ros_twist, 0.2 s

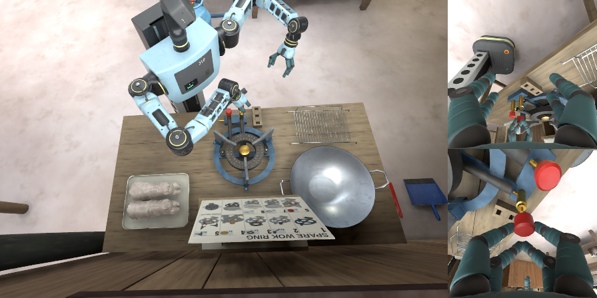R 297 134 904, 6 39 -92, -99 15 0, 24, tips 18 -17 129, 19 23 131, -19 4 131, -19 -4 131. L 272 408 929, 4 -34 -94, 100 9 1, 84, tips 18 50 131, 19 -50 131, -19 -49 131, -19 50 131. Base. Camera 710 -294 1831, -30 19 -93, 65 75 -5

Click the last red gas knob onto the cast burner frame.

right_twist: {linear: {x: -0.003, y: 0.001, z: -0.038}, angular: {x: -0.01, y: -0.03, z: 0.01}}
right_gripper: {position: 0.009}
right_thumb: {thumb_x: 0.000, thumb_y: 0.000, thumb_z: 0.000}
right_index: {index_x: 0.000, index_y: 0.000, index_z: 0.000}
right_middle: {middle_x: 0.000, middle_y: 0.000, middle_z: 0.000}
right_ring: {ring_x: 0.000, ring_y: 0.000, ring_z: 0.000}
left_twist: {linear: {x: 0.000, y: 0.000, z: 0.000}, angular: {x: 0.00, y: 0.00, z: 0.00}}
left_gripper: {position: 0.084}
left_thumb: {thumb_x: 0.000, thumb_y: 0.000, thumb_z: 0.000}
left_index: {index_x: 0.000, index_y: 0.000, index_z: 0.000}
left_middle: {middle_x: 0.000, middle_y: 0.000, middle_z: 0.000}
left_ring: {ring_x: 0.000, ring_y: 0.000, ring_z: 0.000}
cmd_vel: {linear: {x: 0.000, y: 0.000}, angular: {z: 0.00}}
